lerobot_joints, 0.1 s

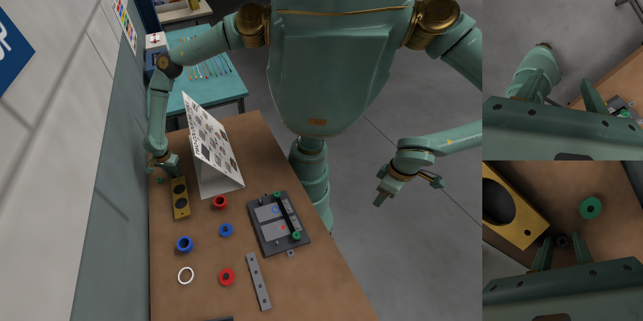R joints 50 72 -102 65 115 -45 0, 291 -592 14, -1 1 -100, 0 -100 -1, 34. L joints 54 53 -82 118 90 -98 153, 337 225 142, 0 0 -100, 84 -54 0, 66. Torso joints 511. Base. Camera 802 -66 806, -61 -23 -76, -24 97 -10
{"right_j1.pos": 50.3, "right_j2.pos": 71.7, "right_j3.pos": -102.4, "right_j4.pos": 65.0, "right_j5.pos": 114.9, "right_j6.pos": -44.8, "right_j7.pos": 0.0, "right_grip.pos": 31, "left_j1.pos": 54.1, "left_j2.pos": 52.9, "left_j3.pos": -81.6, "left_j4.pos": 118.2, "left_j5.pos": 90.1, "left_j6.pos": -98.0, "left_j7.pos": 153.3, "left_grip.pos": 60, "t1.pos": 511.4, "forward.pos": 0.0, "left.pos": 0.0, "turn_left.pos": 0.0}

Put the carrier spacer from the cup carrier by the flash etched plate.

{"right_j1.pos": 51.4, "right_j2.pos": 71.6, "right_j3.pos": -104.0, "right_j4.pos": 65.1, "right_j5.pos": 115.2, "right_j6.pos": -44.4, "right_j7.pos": -0.1, "right_grip.pos": 31, "left_j1.pos": 54.0, "left_j2.pos": 52.8, "left_j3.pos": -81.7, "left_j4.pos": 118.2, "left_j5.pos": 90.1, "left_j6.pos": -97.9, "left_j7.pos": 153.2, "left_grip.pos": 60, "t1.pos": 511.6, "forward.pos": 0.0, "left.pos": 0.0, "turn_left.pos": 0.0}
